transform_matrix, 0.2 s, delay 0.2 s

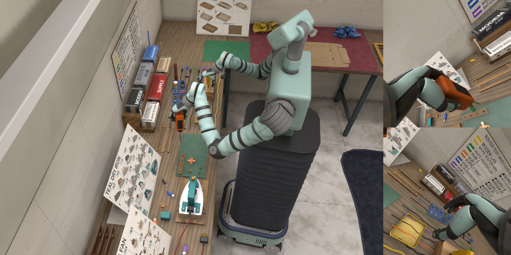R 395 -228 271, 0 0 -100, 100 0 0, 52, tips 12 7 105, 20 71 106, 5 71 105. L 476 78 289, -1 0 -100, -92 -40 1, 36, tips 12 -11 105, 20 -59 105, 6 -60 105. Base. Camera 126 1182 1487, 17 -65 -74, -97 -23 -1
right matrix: 0.004 1.000 0.003 0.395 1.000 -0.004 -0.002 -0.228 -0.002 0.003 -1.000 0.271; gripper: 0.052; thumb: 0.012 0.007 0.105; index: 0.020 0.071 0.106; middle: 0.005 0.071 0.105
left matrix: 0.395 -0.919 -0.010 0.476 -0.919 -0.395 -0.004 0.078 0.000 0.011 -1.000 0.289; gripper: 0.036; thumb: 0.012 -0.011 0.105; index: 0.020 -0.059 0.105; middle: 0.006 -0.060 0.105
base: 0.000 0.000 0.000

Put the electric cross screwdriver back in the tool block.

right matrix: 0.004 1.000 0.003 0.396 1.000 -0.004 -0.001 -0.229 -0.001 0.003 -1.000 0.271; thumb: 0.012 0.007 0.104; index: 0.020 0.072 0.105; middle: 0.005 0.072 0.105
left matrix: 0.395 -0.919 -0.011 0.477 -0.919 -0.395 -0.005 0.077 0.000 0.012 -1.000 0.290; gripper: 0.021; thumb: 0.015 -0.039 0.098; index: 0.019 -0.046 0.102; middle: 0.005 -0.047 0.100
base: 0.011 -0.127 -0.058
